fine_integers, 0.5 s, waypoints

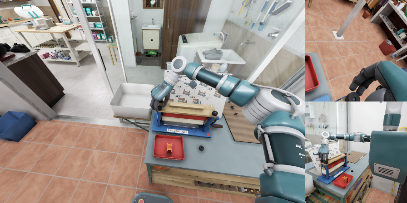R 504 23 201, 0 2 -100, -64 77 2, 29, tips 15 25 125, 24 69 126, 6 68 125, -10 40 66, -21 39 59. Base. Camera 135 8 623, 69 10 -72, 14 -99 0
50384,2291,20118,-10748,29506,274,2869,1545,2479,12489,2359,6877,12555,624,6820,12489,-974,4022,6589,-2148,3901,5929,0,0,0

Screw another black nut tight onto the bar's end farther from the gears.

50372,2399,19958,-24342,19763,73,2876,1597,2448,12492,2377,6925,12561,623,6824,12485,-976,3972,6519,-2131,3894,5943,-7,1,3
